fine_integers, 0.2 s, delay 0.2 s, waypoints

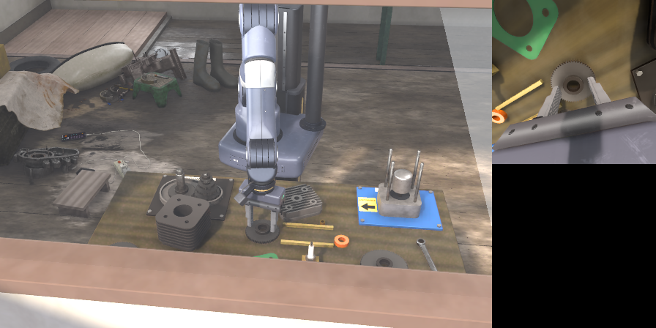R 457 161 30, 0 0 -100, 0 -100 0, 54. Base. Camera 1474 539 961, -76 -32 -56, -37 93 -2
45726,16118,2974,31368,17,-34,5426,0,0,0

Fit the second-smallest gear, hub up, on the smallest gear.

45703,16139,2059,31413,0,-4,5426,-31,23,3
